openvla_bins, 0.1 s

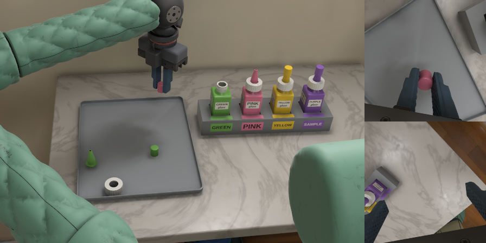R 524 -186 1113, -4 77 64, 90 30 -31, 110. L -50 -89 1195, -5 77 64, 81 40 -42, 19. Camera 829, 4 -77 -64

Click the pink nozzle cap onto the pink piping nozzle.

128 128 128 128 128 128 255 149 121 125 128 128 128 0
